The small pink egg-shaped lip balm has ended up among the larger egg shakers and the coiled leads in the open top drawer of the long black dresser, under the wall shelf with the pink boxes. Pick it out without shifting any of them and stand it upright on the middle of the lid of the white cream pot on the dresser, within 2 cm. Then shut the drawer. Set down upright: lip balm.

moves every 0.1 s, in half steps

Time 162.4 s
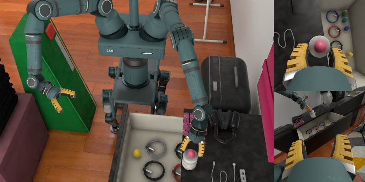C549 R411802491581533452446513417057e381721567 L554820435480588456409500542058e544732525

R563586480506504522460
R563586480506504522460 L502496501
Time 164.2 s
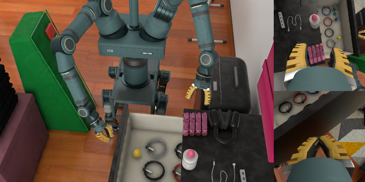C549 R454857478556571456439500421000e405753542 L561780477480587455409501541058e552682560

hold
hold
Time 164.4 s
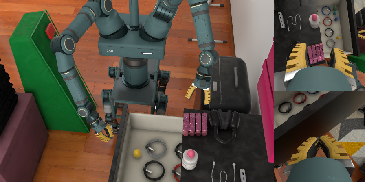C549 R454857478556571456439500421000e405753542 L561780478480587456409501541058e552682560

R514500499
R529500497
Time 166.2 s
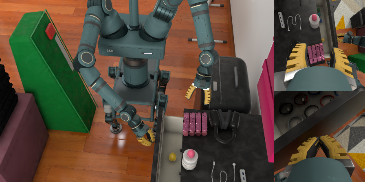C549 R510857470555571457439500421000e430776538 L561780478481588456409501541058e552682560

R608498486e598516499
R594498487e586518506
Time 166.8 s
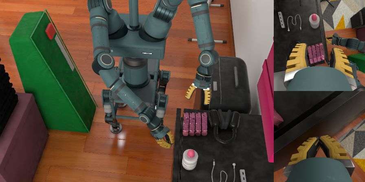C549 R533857467556571457439500421000e452781539 L561780478481588456409501541058e552682560

R532498495
R525496496
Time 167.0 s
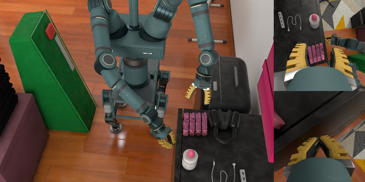C549 R534857467555571457439500421000e453782539 L561779478481588456409501541058e552682560

hold
hold
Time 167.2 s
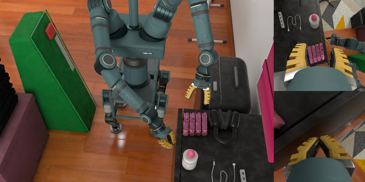C549 R534857467555571457439499421000e453782539 L561779478481588456409501541058e552682560

R505496498499502497540e504488497 L503502499
R484494500499502497540
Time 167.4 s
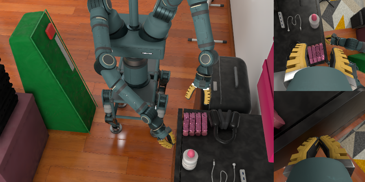C549 R534857467556571457439500420000e453781539 L561780477481588456409501542058e552682560

R448486504501502498540
R413476510500502500540
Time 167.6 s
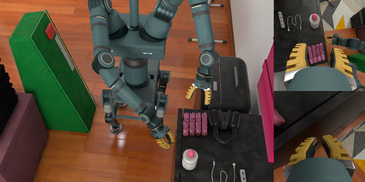C549 R530856468556571457439500421023e448778537 L561780478480588456409501541058e552682560

R406460510500502500537
R420450513
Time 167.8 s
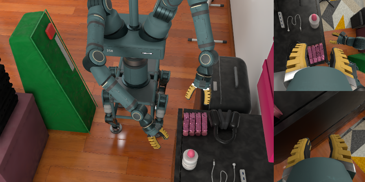C549 R520852469556570456438499421058e438771536 L561780477480588456409501542058e552682560

R438454509
R455466507
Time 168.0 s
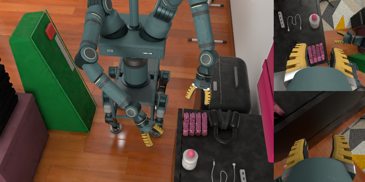C549 R513846470556570456438500421061e430767536 L561780478480588456409501541058e552682560

R477482504
hold
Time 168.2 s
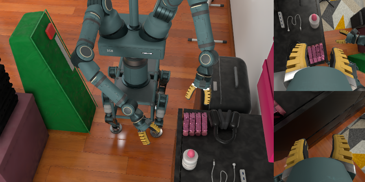C549 R510844470556570456438500421061e427765536 L561780477480588456409501542058e552682560

R499500502
hold
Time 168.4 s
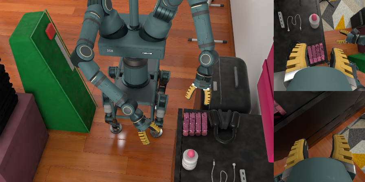C549 R510844470556571456438500421061e427765536 L561780477480588456409501542058e552682560

R498500499
hold
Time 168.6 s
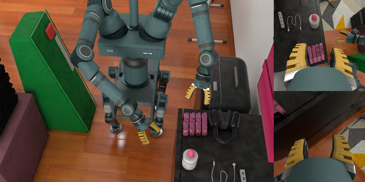C549 R510844470556571456438500421061e427764536 L561780477480588456409501542058e552682560

hold
hold
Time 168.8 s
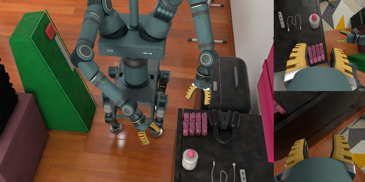C549 R510844470556571456438500421061e427764536 L561780477480588456409501541058e552682560

hold
hold
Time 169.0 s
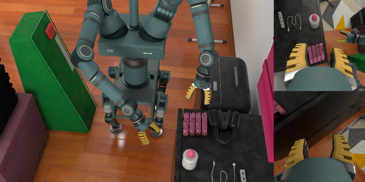C549 R510844470556571456438500421061e427764536 L561780477480588456409501541058e552682560

hold
hold
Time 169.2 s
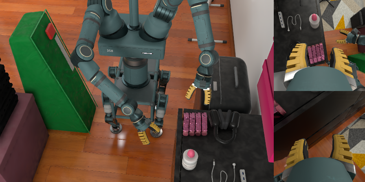C549 R510844470556571456438500421061e427764536 L561780477480588456409501541058e552682560

hold
hold
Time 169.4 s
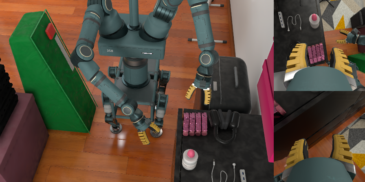C549 R510844470556571456438500421061e427764536 L561780477480588456409501541058e552682560

done
